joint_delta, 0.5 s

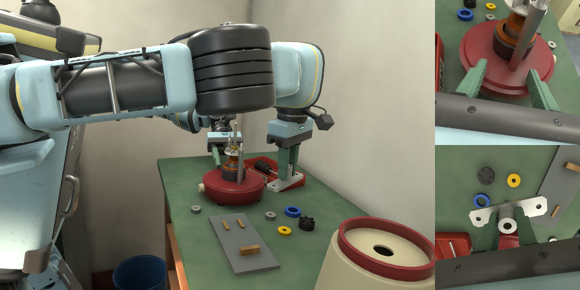R joints 116 26 -103 81 -79 84 -69, 542 -148 139, 1 0 -100, -85 -52 0, 24. L joints 72 44 -69 88 -52 57 -75, 488 105 66, -7 -89 -45, -100 8 0, 59. Torso joints 490. Base. Camera 221 -727 399, 25 92 -30, 97 -25 3

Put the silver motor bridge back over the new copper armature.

R547381571452543583296478 L498500495500489496497500 B500500500
